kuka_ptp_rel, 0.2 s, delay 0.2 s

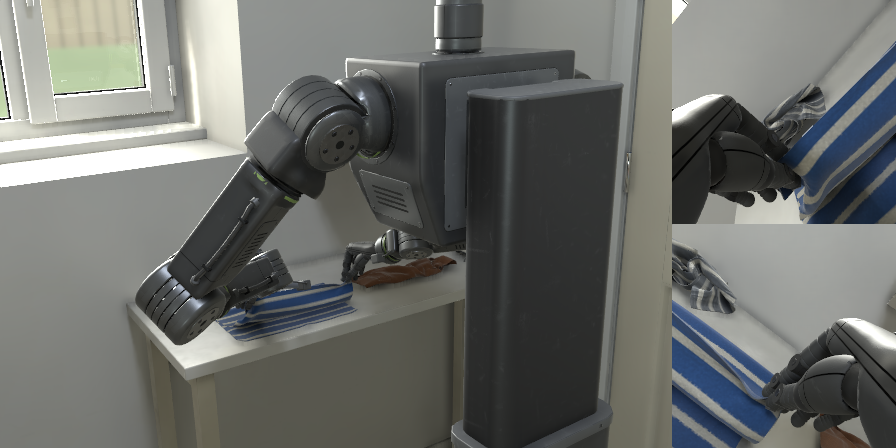R joints 18 38 -53 100 -15 -35 72, 526 -118 863, 38 23 -90, 90 12 42, 0, tips 13 39 105, 19 43 106, 3 42 106, -11 38 102, -23 39 91. L joints 23 36 -61 101 -22 -48 70, 527 117 862, 43 0 -90, -89 19 -42, 0, tips 11 -38 105, 19 -43 106, 2 -40 106, -10 -38 102, -24 -40 92. Torso joints 823. Base. Camera -701 672 1420, 81 -51 -29, -54 -84 -3

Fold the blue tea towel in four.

R: PTP_REL {A1 -2.59, A2 -1.96, A3 1.37, A4 -0.27, A5 -5.05, A6 -0.02, A7 1.28}
L: PTP_REL {A1 -2.40, A2 0.22, A3 1.10, A4 -0.24, A5 -4.23, A6 1.42, A7 3.08}
